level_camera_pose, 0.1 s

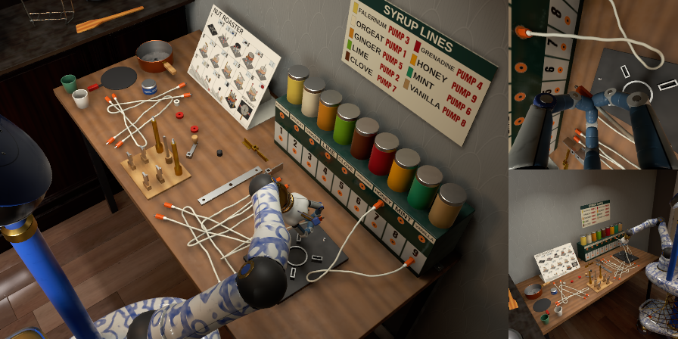R 158 1174 814, 55 82 18, -78 57 -25, 2, tips 0 -8 128, 9 1 134, -9 2 133. Base. Camera 1324, 0 76 65, 100 0 0
R540794454555582518422557475002t500500500i500500500m500500500 B500500500

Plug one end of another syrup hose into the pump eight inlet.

R544791444555582515421557478004t500509495i478491481m521491482
